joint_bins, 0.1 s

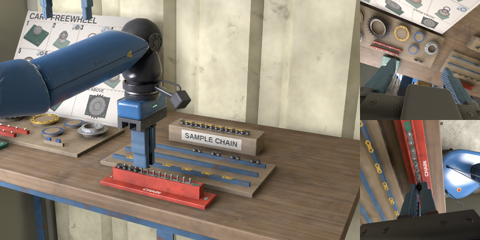R joints 26 -6 108 0 -102 -106, 365 -355 60, 0 0 -100, -99 17 0, 10. L joints -28 50 65 0 -115 28, 616 -67 293, 0 0 -100, 0 -100 0, 94. Torso joints 806. Base. Camera -434 -676 420, 91 29 -31, 30 -95 0

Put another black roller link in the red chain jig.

128 128 126 128 129 128 16 128 128 128 128 128 128 255 128 128 128 128
